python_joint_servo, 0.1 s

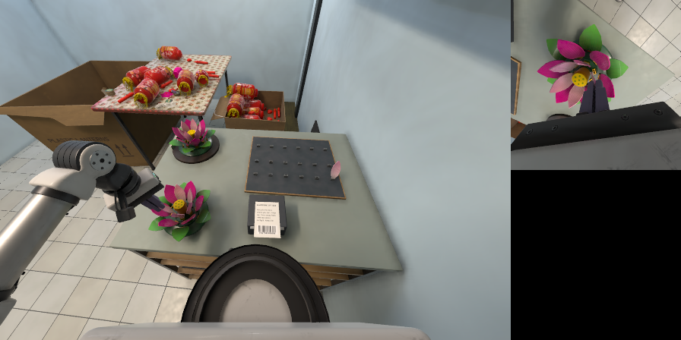R joints -117 91 77 126 76 93 -51, 484 282 125, 10 -12 -99, -64 75 -16, 2. Torso joints 585. Base. Head 0 50. Camera 247 0 572, 64 0 -77, 0 -100 0
arm.servo_j([-2.041, 1.591, 1.349, 2.200, 1.319, 1.618, -0.893])
arm.gripper.move(0.002)
torso.move(0.585)
base.move(0.000, 0.000, 0.000)
head.move(0.000, 0.874)

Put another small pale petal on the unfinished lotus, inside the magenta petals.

arm.servo_j([-2.041, 1.568, 1.347, 2.203, 1.336, 1.633, -0.894])
arm.gripper.move(0.000)
torso.move(0.587)
